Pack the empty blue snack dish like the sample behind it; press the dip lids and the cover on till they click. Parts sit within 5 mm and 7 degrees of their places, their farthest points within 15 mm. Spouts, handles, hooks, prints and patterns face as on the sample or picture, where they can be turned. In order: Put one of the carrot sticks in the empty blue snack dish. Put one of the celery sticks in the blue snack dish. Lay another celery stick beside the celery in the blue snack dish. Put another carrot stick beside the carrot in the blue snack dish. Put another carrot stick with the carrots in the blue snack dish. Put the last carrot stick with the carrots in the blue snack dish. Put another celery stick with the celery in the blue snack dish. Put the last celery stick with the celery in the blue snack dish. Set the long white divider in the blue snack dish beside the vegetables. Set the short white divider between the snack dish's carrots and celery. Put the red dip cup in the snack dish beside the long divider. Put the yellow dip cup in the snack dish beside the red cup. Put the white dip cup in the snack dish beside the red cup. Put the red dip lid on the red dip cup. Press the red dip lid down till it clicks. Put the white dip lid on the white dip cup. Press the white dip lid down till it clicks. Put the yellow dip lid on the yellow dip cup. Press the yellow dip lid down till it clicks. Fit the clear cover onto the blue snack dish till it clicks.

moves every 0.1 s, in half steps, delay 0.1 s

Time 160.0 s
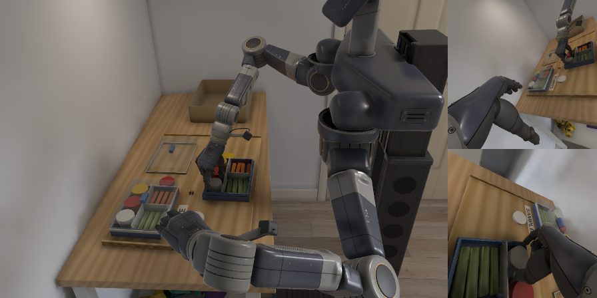C532 R484683492501600503438503422033t515513625i516577625m506545563r490542556l478542551e528599577 L477636376479591535548541422096t515512623i521394624m504394625r487393622l472396602e559641354

R504474503m500499509
R501484502m500500506l500499503
Rm500501504r500500502l501499504
Rr500500502l501500504
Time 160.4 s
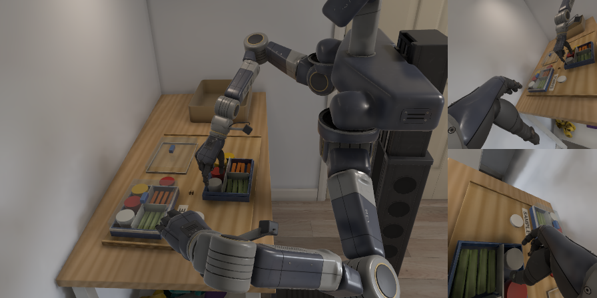C532 R484678492501600503438503422041t515508625i515585625m506543572r490541562l478540555e529596578 L477636376479591535548541422096t515512623i521394624m504394625r487393622l472396602e559641354

hold
Rm500500501r500500502l500500502
Rr500500502
hold
R502498504r500500502
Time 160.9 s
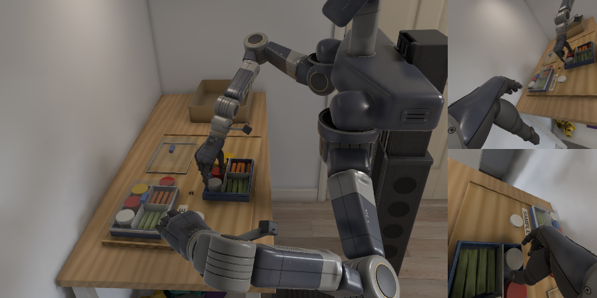C532 R484678492501600503438503422042t515508625i515585625m506544574r490541565l479539560e529596578 L477636376479591535548541422096t515512623i521394624m504394625r487393622l472396602e559641354

hold
hold
hold
R494492506t500499500i500502500
R482484509500504500500e500488496
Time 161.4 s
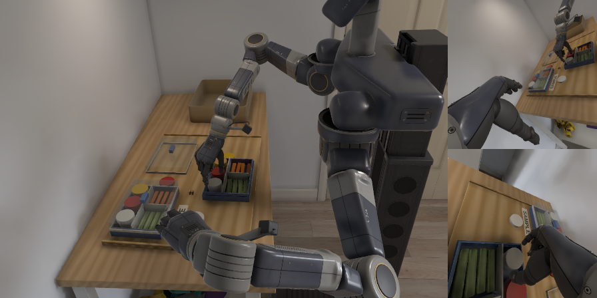C532 R484677493501600503438503422042t515508625i515585625m506544574r491540566l479539560e529596578 L477636376479591535548541422096t515512623i521394624m504394625r487393622l472396602e559641354

R459488517500516500500e497488495
R439496526498524501500e490504490
R430498530498530501500e487506489
R432500529499532503500e485502485
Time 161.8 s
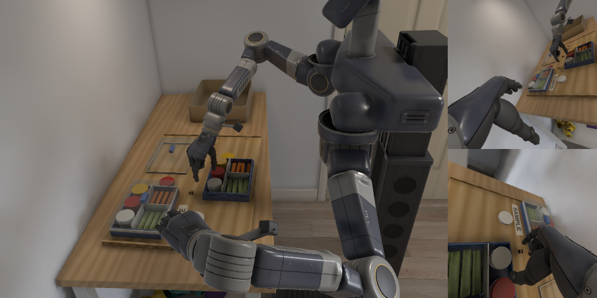C532 R475675496501600503430503429043t515507625i515587625m506544574r491540566l479539560e529595577 L477636376479591535548541422096t515512623i521394624m504394625r487393622l472396602e559641354

R434500529499534503500e484502483
R437498527499534503500e483502482
R439498526499534503500e483500482
R437498527499534503500e482504480
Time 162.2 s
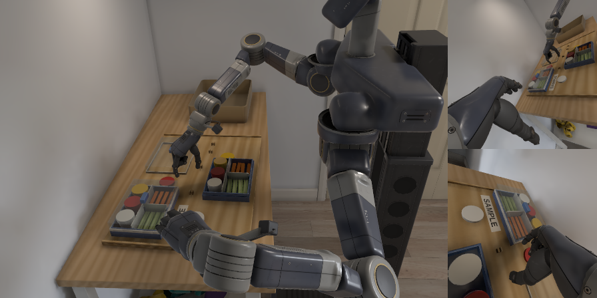C532 R459676502501600502414502449043t515507625i515587625m506544574r491540566l479539560e526595574 L477636376479591535548541422096t515512623i521394624m504394625r487393622l472396602e559642354

R437506527498534501500e478512476
R439516526498534501500e477516474
R449536523499532503500e476526472
R466554516499528503500e476538472
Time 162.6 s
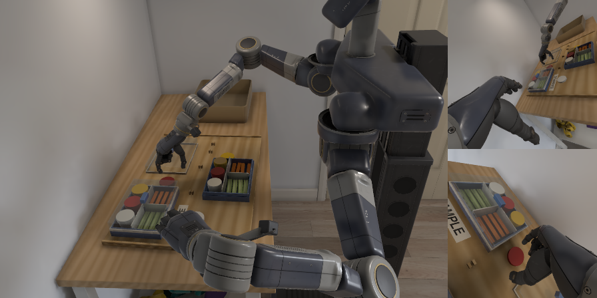C532 R445677508501600500404501474043t515507625i515587625m506544574r491540566l479539560e521597569 L477636376479591535548541422096t515512623i521394624m504394625r487393622l472396602e559641354

R482550509499518503500e482534478
R495536503501508502500e491520487
R503518501
R504504500
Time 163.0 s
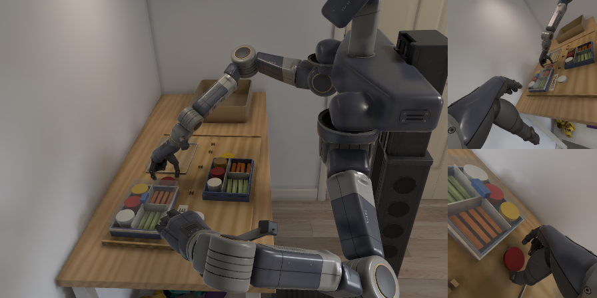C532 R439688510500600500401500488043t515507625i515587625m506544574r491540566l479539560e517604564 L477636376479591535548541422096t515512623i521394624m504394625r487393622l472396602e559642354

hold
hold
R504506503498502501500t500504500i500495500
R505514504
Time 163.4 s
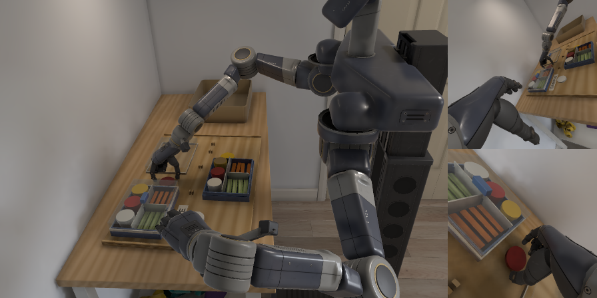C532 R440689510500600500401500488043t515507625i515587625m506544574r491540566l479539560e517604564 L477636376479591535548541422096t515512623i521394624m504394625r487393622l472396602e559642354

R504516503i500495500
R501512502t500503500i500495500
R503506501t500503500i500495500
Rt500503500i500495500
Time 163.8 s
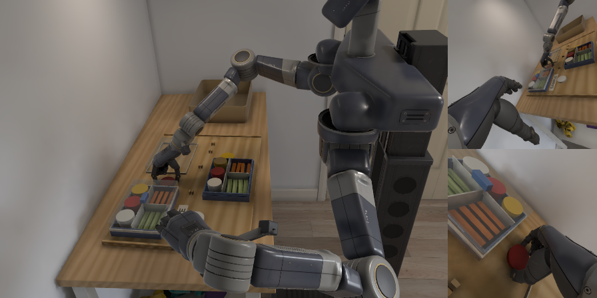C532 R440692510499600500401499489036t515511625i515580625m506544574r491540566l479539560e517606564 L477636376479591535548541422096t515512623i521394624m504394625r487393622l472396602e559642354

Rt501500500i500499500
R501498502t500504500i500495500m500500499r500500498l500500499
R501488502t501508499i501491499m500500497r500500497l501500497
R505470502500498500500
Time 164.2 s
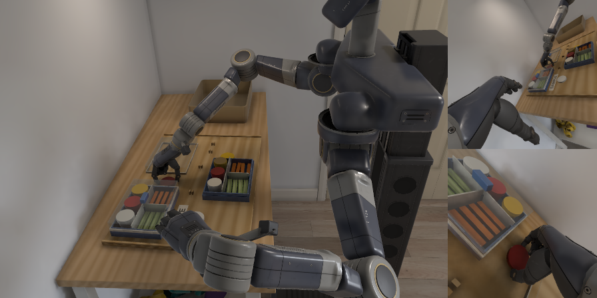C532 R440691510500600500401500489035t515511625i515579625m506544574r491541566l479539559e517606564 L477636376479591535548541422096t515512623i521394624m504394625r487393622l472396602e559642354

R516448500500488500500t500510499i500491499m500500497r499500497e514464518
R530434500500478500500i500491499m500500497r499500497l501500497e520458525
R549442503500472500500m500500497e531464538
R567462503499468498500m500500497r500500497e539470543
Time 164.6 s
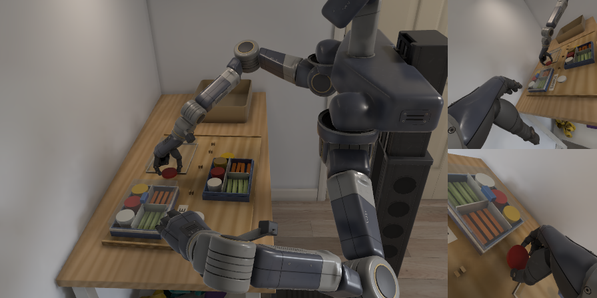C532 R444680510500600500403500478034t515512624i515578625m506544570r490540562l479539556e520600568 L477636376479591535548541422096t515512623i521394624m504394625r487393622l472396602e559642354

R572480500499466498500m500500497r500501497l500500498
R574494499500464500500
R572498500500464500500m500500497r500501497l500501498
R572500500499466498500e536502533
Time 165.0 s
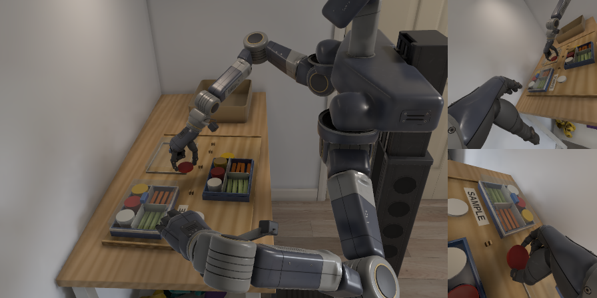C532 R460676510500600500412500452034t515512624i515578625m506544566r490541559l479539553e529595577 L477636376479591535548541422096t515512623i521394624m504394625r487393622l472396602e559642354

R574500499497466499500e537500530
R578500502500466500500m500501498r500501498l500501499
R580500501500468500500
R577502500500472500500
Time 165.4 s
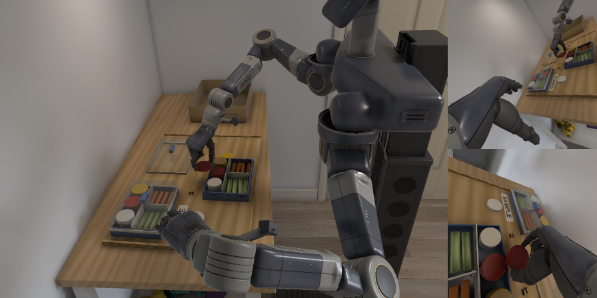C532 R477676510500600500427500431034t515512624i515578625m506544564r490542557l479540552e538595585 L477636376479591535548541422096t515512623i521394624m504394625r487393622l472396602e559642354

R556508499499480498500e525512516
R532514501499488498500r499501499l500501499
R514510501500494500500
hold
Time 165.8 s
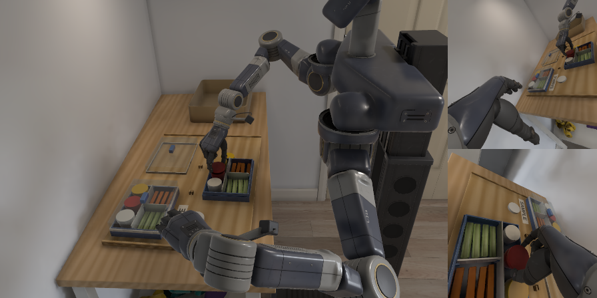C532 R487678510500600499437499422034t515512624i515578625m506545563r490542556l478541551e544598590 L477636376479591535548541422096t515512623i521394624m504394625r487393622l472396602e559642354

hold
hold
R501504497499500498500
R497508495
R498510496
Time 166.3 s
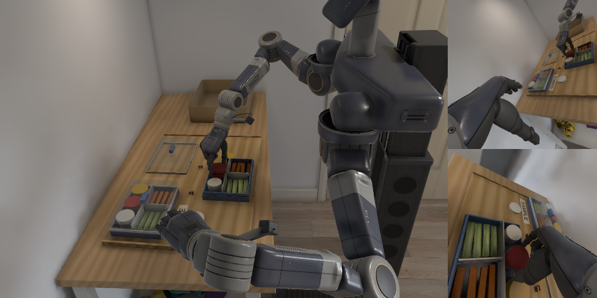C532 R487679509500600499438500422034t515512624i515578625m506545563r489543555l478542550e544599590 L477636376479591535548541422096t515512623i521394624m504394625r487393622l472396602e559642354

R500510500
R501508502
R503508501
R503504501500498500500
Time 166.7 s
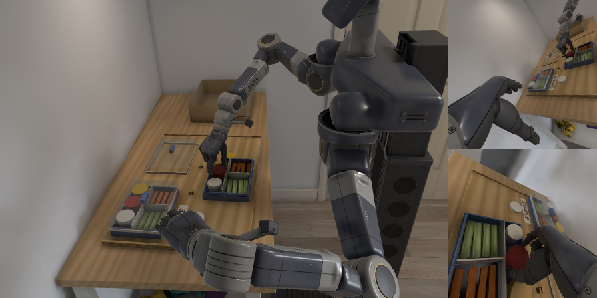C532 R486681509501600499437500422034t515512624i515578625m506545563r489543555l478542550e543600589 L477636376479591535548541422096t515512623i521394624m504394625r487393622l472396602e559642354

hold
hold
R503500501500502500500t499507500i501493500
Rt500502500i501498500
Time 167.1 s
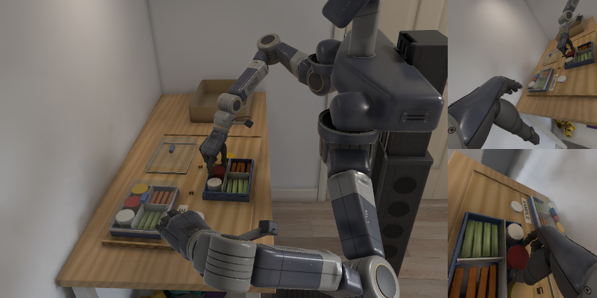C532 R486682509501600499438500422034t515512624i515578625m506545563r489543555l478542550e543601589 L477636376479591535548541422096t515512623i521394624m504394625r487393622l472396602e559642354

Rt500499500i500501500
R501498502t501498500i500502500
R500488500t500497500i499503500
R498476496t500496500i500504500
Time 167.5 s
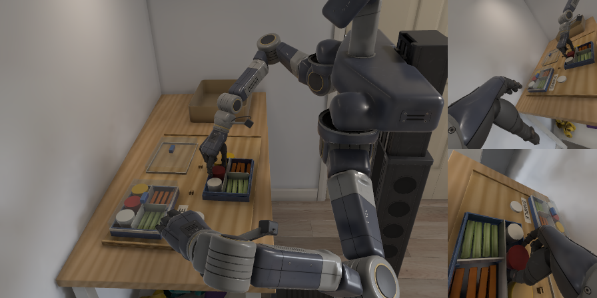C532 R486681509501600499437500422037t515510624i515580625m506545563r489543555l478542550e543601589 L477636376479591535548541422096t515512623i521394624m504394625r487393622l472396602e559642354

R487480480e479488486
R475490466501498502500t500499500i500504500m500499503r500498502l500499502e462492475
R476500468t500501500m500499507r500499504l500499503e464500476
R484508479i500502500m500498507r500498507l501498506e475504484
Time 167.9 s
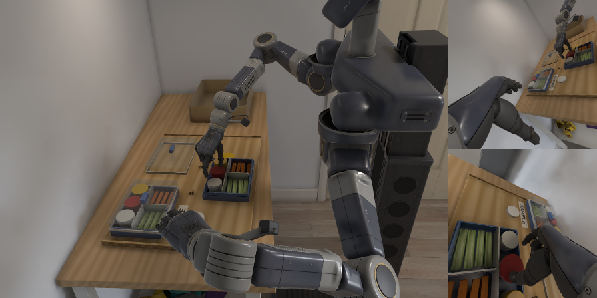C532 R482678504500600500438500421042t515507624i515584626m506544564r490542556l478541551e539598586 L477636376479591535548541422096t515512623i521394624m504394625r487393622l472396602e559642354

R495512491m500500506l501500504
R502514499m500500505l501500502
R504520503r500500502l500500502
R505526504t501502500r500500502
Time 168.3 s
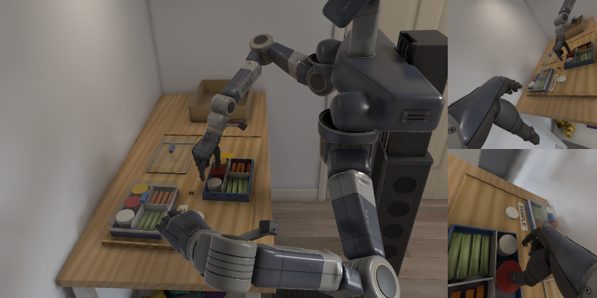C532 R481680501500600500438500421043t514507624i515585625m506543573r490540562l478540556e535599584 L478636376479591535548541422096t515512623i521394624m504394625r487393622l472396602e559642354

R503530505
R504534507t502504501r500500502l501500501
Rt502506501l501500501
Rt503507502
